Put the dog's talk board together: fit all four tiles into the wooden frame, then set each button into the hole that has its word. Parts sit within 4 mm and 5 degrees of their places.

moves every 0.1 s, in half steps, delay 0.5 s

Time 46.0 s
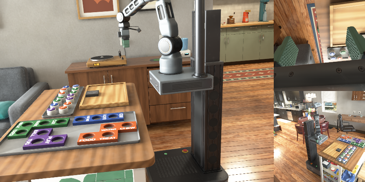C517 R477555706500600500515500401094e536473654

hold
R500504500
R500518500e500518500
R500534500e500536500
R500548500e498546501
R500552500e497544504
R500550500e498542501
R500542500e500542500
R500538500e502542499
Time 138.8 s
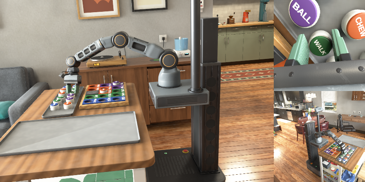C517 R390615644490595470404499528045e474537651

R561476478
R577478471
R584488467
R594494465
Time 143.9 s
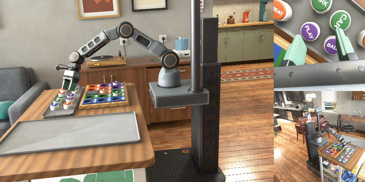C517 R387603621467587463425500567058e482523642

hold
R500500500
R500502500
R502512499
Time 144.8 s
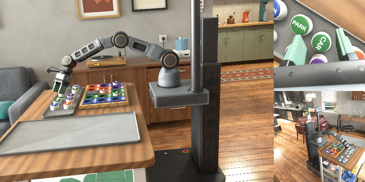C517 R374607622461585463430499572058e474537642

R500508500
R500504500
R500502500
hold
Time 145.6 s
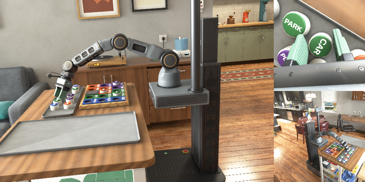C517 R375615622461585464431499572046e472540642

R500470500
R500456500
R503456501500498500500
R513466499500488500500
R526478494500474500500
R552478489500450500500
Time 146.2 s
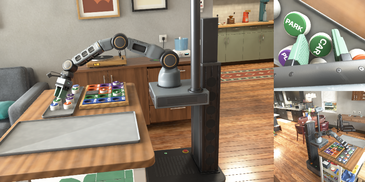C517 R375613622461585464431499572045e473539642

R579474485500428500500
R596478484499414498500
R602490483499408498500
R606498486499402498500
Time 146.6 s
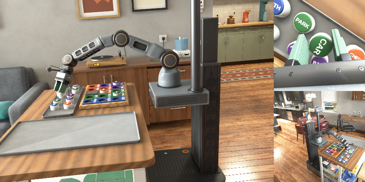C517 R377605621463585462426499568045e475535642

R607502488501402497500
R602508488502406499500
R596512488502412499500
R573510495499434498500
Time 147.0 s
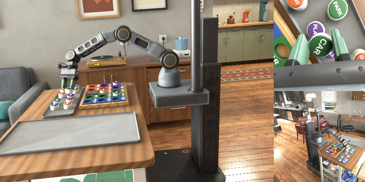C517 R394600618488585449402499520045e478528644

R546506499499456498500
R522504501502478499500
hold
hold
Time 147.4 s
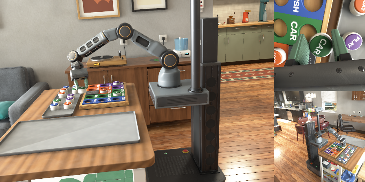C517 R416601615524585454412499452045e481525642

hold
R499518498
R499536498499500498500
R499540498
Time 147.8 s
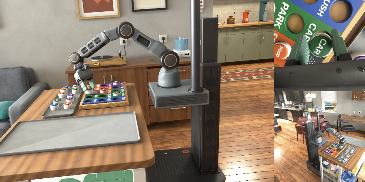C517 R424603615536585463429500430045e483523640

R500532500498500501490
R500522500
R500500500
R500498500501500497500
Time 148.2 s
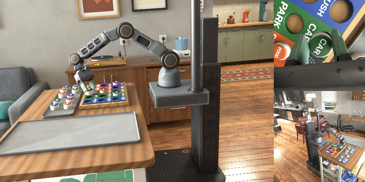C517 R424605614536585463429500430045e482524639

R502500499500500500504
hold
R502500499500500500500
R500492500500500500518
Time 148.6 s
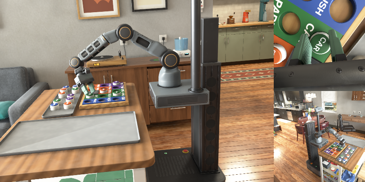C517 R424608614536585462429499430035e480526639

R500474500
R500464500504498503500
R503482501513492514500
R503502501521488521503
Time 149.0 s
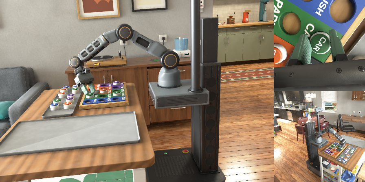C517 R424608614537585462429500430037e480526639

R504510500523488527500
R502508499519490522500
R502502499510494513500
R500500500
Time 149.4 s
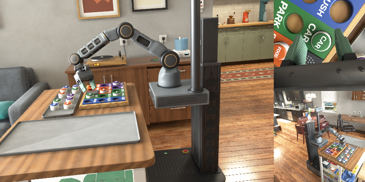C517 R424603614535587465430500429055e482524639

hold
hold
R499514503499500498500
R498526505496500497500
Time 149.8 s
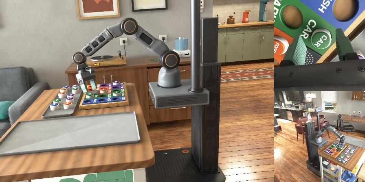C517 R425605614522596481436500423058e487518636

R498532505
R499528503
R502522499
R499514498500500500479
R499506498
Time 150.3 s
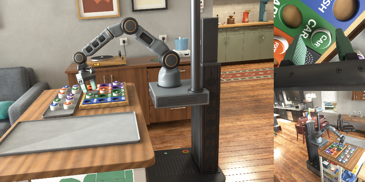C517 R425606614522596481436500423058e488518636

R500504500
hold
hold
hold
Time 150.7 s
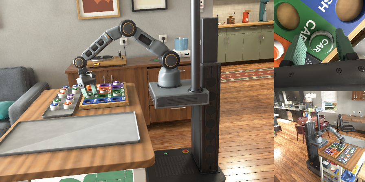C517 R425612615523595480436499423058e485520636

hold
hold
R500486500
R500472500
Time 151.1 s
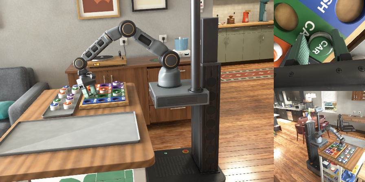C517 R425613615523595480436499423045e485521636

R500458500
R500456500500498500500
R500470500500492500500
R500488500500488500500
R500496500500486500500
R500498500500486500500
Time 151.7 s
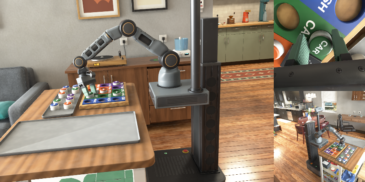C517 R425610615523595480436499423045e486520636

R500498500500490500500
hold
hold
hold
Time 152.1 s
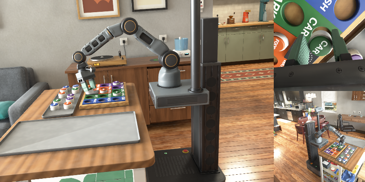C517 R424604615524595481440499420045e488518636

R500520500
R501538502
R501540502
R501532502501500502500
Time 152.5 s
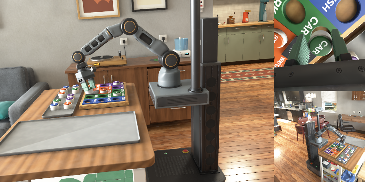C517 R425603615525595483446499416045e487518636

R500522500
R500514500500500500510
R500506500
hold
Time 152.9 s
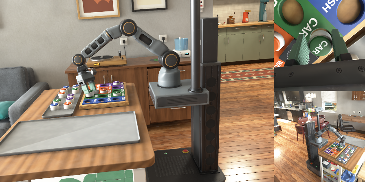C517 R425609615525595483446499416045e486519635

hold
hold
hold
hold
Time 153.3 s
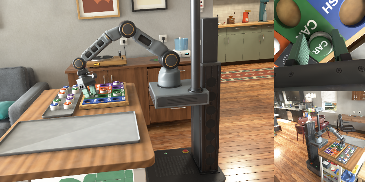C517 R425613615525595483446499416045e484521635

hold
R500480500
R497462499500502500500
R481464498500514500500
R463476495500530500503
R430484491500554500500
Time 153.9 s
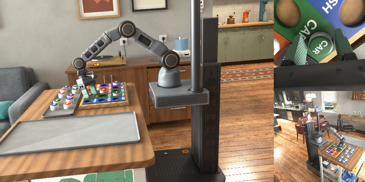C517 R425613615525595483446499416055e484521635

R403484486500574500500
R391498484499582498500
R399514487499578498500
R423520492500560500500
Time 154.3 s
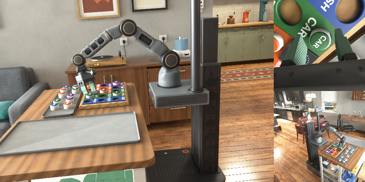C517 R423607615524595482442499419055e485520635

R454518495499538503500
R479508497499518503500
hold
hold
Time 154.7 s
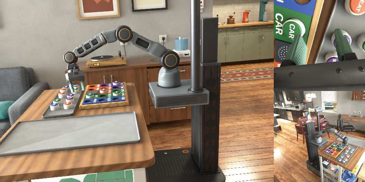C517 R405604612514595473411500455055e478530636

R500500500500500500500
hold
hold
hold
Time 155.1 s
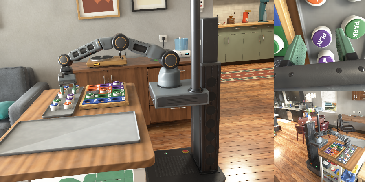C517 R393608611504595469401500485058e473539636

R500514500
R500526500
R500532500
R500528500501500502500
R502520499
R499514498500500500479
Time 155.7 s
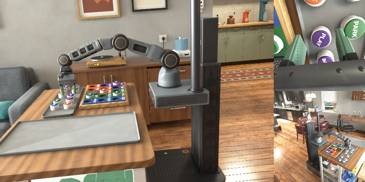C517 R393608611504595469401500486058e473540636

R500508500
R500506500
hold
hold
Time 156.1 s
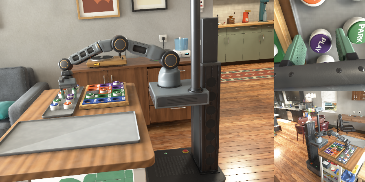C517 R393614611504595470401499486058e472542636

hold
hold
hold
R500486500500500500490
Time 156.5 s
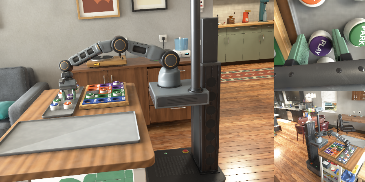C517 R393616611504595470401499486045e472543636

R500470500
R500458500
R501454502
R509462514500498500500
R521474530500494500500
R540474558500486500500
R559472585500478500500
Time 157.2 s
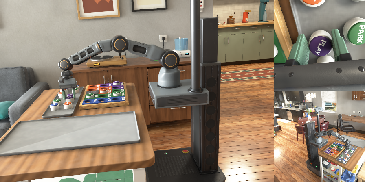C517 R393613611504595470401500485045e472541636

R572480603500474500500
R576494610501474497500
R578500611501474497500
R578500611502472499500
